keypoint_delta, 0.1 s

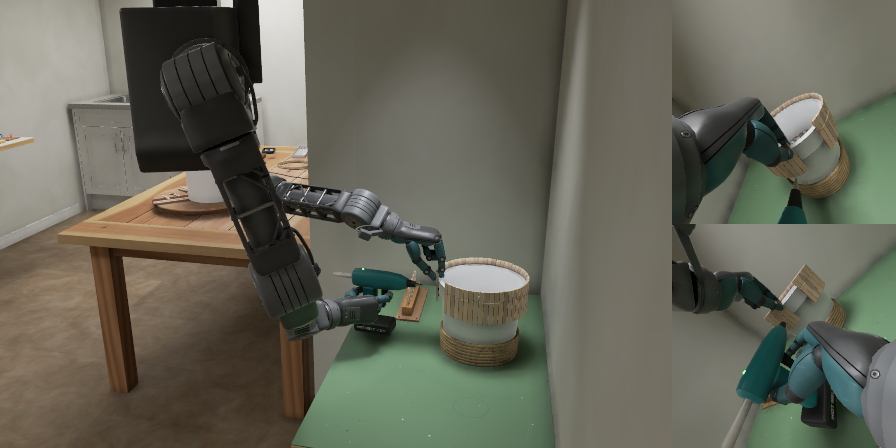R 78 619 1365, 34 7 94, 94 2 -35, 34, tips 14 15 124, 14 84 125, 6 45 63, -10 43 56. L 217 554 1317, 38 92 -8, -91 39 12, 0, tips 16 -39 124, 16 -55 125, 7 -45 62, -10 -43 56. Camera 735, 0 31 95, 100 2 0

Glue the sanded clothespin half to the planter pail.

R501499500515500495486500505t503511499i501489499m500500500r500500500 L500503501505499499512493498t502486495i503514495m500500500r500500500
